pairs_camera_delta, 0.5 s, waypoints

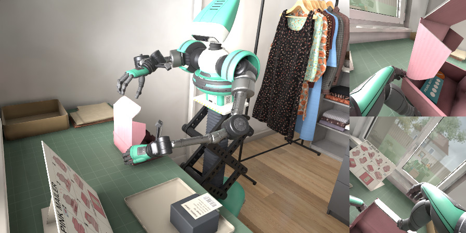R -199 -101 1173, -34 94 10, -65 -15 -74, 67, tips 15 6 125, 21 87 126, 4 88 125, -13 88 121, -27 88 109. L -161 173 1193, -9 37 92, 99 0 10, 96, tips 15 10 123, 21 -104 125, 4 -104 125, -13 -105 122, -28 -103 103. Base. Camera 1440, 3 -92 -39

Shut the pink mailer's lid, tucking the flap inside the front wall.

R: position x=-34 y=+21 z=-19 rotation rx=+15.2 ry=+7.0 rz=-14.9 grip=+1 thumb thumb_x=+0 thumb_y=+0 thumb_z=+0 index index_x=+0 index_y=+0 index_z=+0 middle middle_x=+0 middle_y=+1 middle_z=+0 ring ring_x=+0 ring_y=+0 ring_z=+0 little little_x=+0 little_y=+2 little_z=+0 | L: position x=+0 y=+0 z=+0 thumb thumb_x=+0 thumb_y=+0 thumb_z=+0 index index_x=+0 index_y=+0 index_z=+0 middle middle_x=+0 middle_y=+0 middle_z=+0 ring ring_x=+0 ring_y=+0 ring_z=+0 little little_x=+0 little_y=+0 little_z=+0
